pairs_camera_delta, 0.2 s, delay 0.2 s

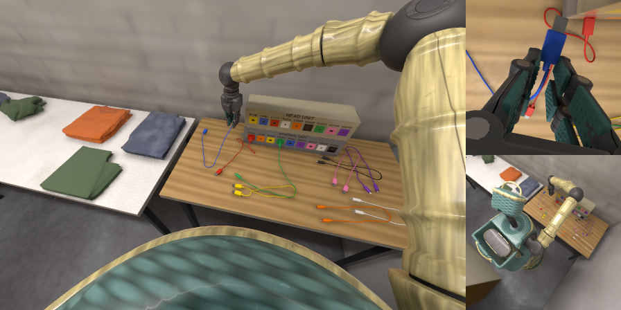R 1 -162 807, 5 58 81, 87 37 -32, 17. Base. Camera 701, 0 -65 -76

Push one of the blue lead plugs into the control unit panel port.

position x=+114 y=+47 z=-26 rotation rx=-0.5 ry=-3.8 rz=-4.9 grip=-17 | base forward=+0 left=+0 turn_left=+0.0
